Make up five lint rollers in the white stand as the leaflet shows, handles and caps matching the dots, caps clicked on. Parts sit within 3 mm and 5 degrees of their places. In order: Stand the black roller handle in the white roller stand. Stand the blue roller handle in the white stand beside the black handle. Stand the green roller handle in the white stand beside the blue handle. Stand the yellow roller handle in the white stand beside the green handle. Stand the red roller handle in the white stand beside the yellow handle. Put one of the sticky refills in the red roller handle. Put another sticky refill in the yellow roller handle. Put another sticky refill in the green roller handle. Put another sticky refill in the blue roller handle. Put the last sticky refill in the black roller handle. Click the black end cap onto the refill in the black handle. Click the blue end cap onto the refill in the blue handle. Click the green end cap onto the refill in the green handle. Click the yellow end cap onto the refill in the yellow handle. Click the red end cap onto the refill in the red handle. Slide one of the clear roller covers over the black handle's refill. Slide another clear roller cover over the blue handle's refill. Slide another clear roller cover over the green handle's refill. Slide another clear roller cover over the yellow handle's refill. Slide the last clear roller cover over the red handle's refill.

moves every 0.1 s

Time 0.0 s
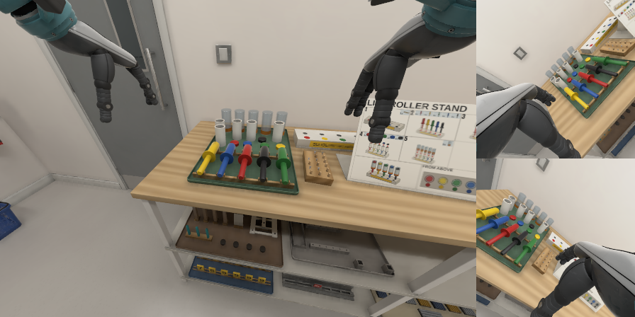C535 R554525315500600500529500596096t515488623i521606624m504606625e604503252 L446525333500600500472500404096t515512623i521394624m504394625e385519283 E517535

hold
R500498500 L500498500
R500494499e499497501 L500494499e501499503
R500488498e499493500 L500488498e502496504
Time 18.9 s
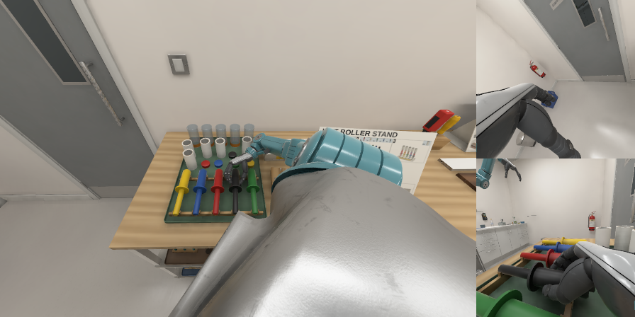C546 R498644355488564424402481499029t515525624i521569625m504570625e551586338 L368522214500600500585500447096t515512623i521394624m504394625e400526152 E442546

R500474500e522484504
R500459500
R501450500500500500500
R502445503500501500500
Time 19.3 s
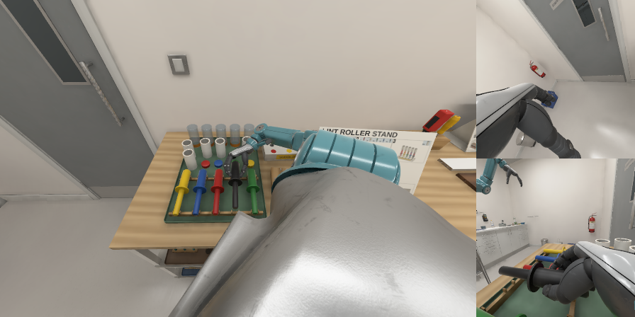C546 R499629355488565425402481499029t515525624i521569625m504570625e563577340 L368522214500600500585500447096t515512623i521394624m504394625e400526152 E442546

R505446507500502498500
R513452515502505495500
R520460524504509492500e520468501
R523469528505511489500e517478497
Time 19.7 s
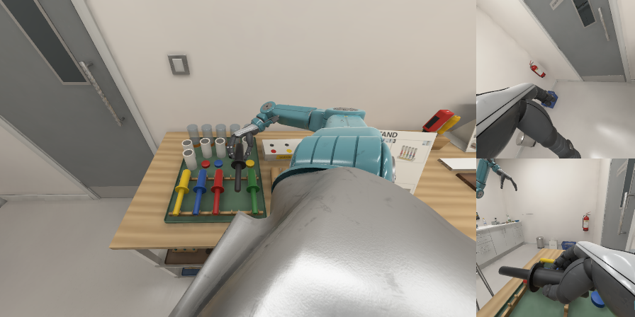C546 R503609361488569428401488505029t515525624i521569625m504570625e573562342 L368522214500600500585500447096t515512623i521394624m504394625e400526152 E442546

R524476529505512488500e514487494
R524481530506512487500e510489496
R525484531506513487500e507491497
R526485532506513487500t505532488e504490500
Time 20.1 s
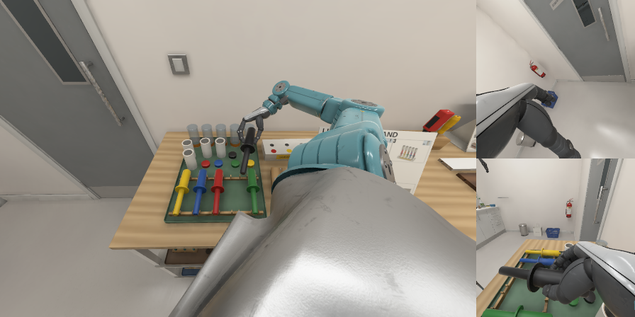C546 R512601373488576436402503521029t515525624i521569625m504570625e577556340 L368522214500600500585500447096t515512623i521394624m504394625e400526152 E442546

R527486532506513487500
R526488532507512487500
R526489532507513487500
R528490531506513486500
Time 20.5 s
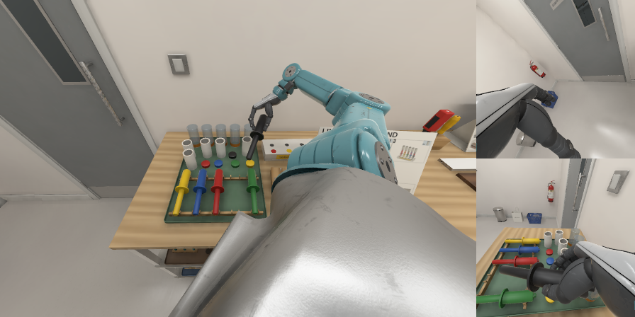C546 R525595388492584446411519542029t516525624i521569625m504569625e578553340 L368522214500600500585500447096t515512623i521394624m504394625e400526152 E442546

R530490530506513486500
R530489529507513487500
R532489527507512487500
R534489525507512486500
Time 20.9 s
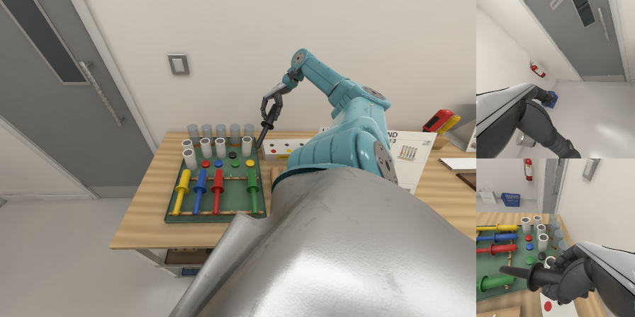C546 R537590401499589455426529560029t516525624i521569625m504569625e576550342 L368522214500600500585500447096t515512623i521394624m504394625e400526152 E442546

R535490523506513486500
R536490520506513487500
R537489518507513487500
R539489516507513486500
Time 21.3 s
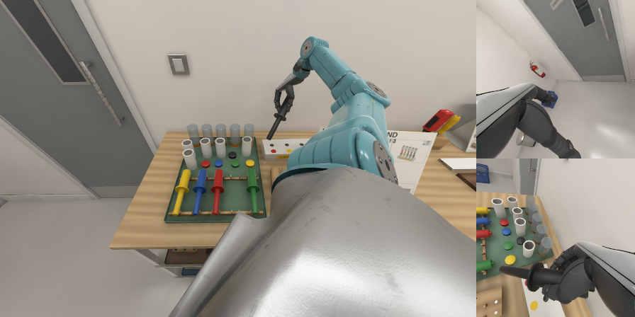C546 R552585410508593463445535576029t516525624i521569625m504569625e576547343 L368522214500600500585500447096t515512623i521394624m504394625e400526152 E442546

R540490514506513486500
R540490511506513486500
R541490509506513486500
R542491507506512486500
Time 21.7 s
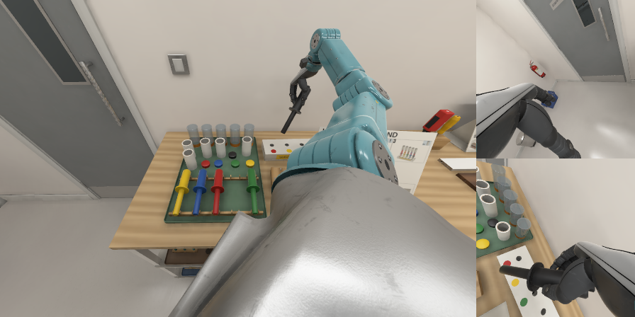C546 R570580416519593469468535588029t516525624i521569625m504569625e577547342 L368522214500600500585500447096t515512623i521394624m504394625e400526152 E442546

R542491504506513486500
R542491502506513486500
R542491500506513486500
R543493499506513486500
